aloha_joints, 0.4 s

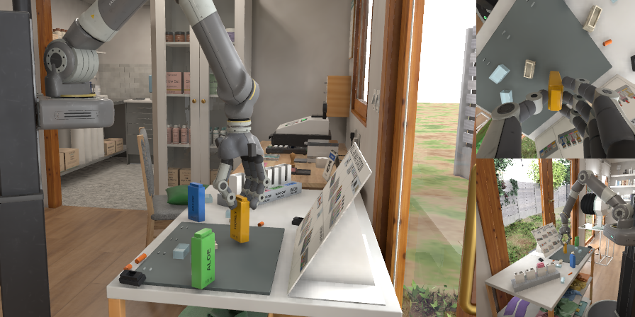R joints 45 44 -4 107 0 33 -72, 419 -391 129, 3 0 -100, 99 15 3, 21, tips 0 -24 175, 30 20 177, 0 20 178, -30 19 178. Torso joints 892. Base. Camera -69 -1455 438, 41 90 -17, 91 -41 1
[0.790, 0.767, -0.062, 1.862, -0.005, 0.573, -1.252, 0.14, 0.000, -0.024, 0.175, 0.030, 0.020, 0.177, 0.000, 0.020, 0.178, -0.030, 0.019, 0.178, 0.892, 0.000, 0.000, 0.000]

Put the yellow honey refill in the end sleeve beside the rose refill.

[0.784, 0.709, -0.070, 1.871, -0.029, 0.632, -1.260, 0.04, 0.000, -0.002, 0.166, 0.030, 0.009, 0.173, 0.000, 0.008, 0.173, -0.030, 0.007, 0.173, 0.892, 0.000, 0.000, 0.000]
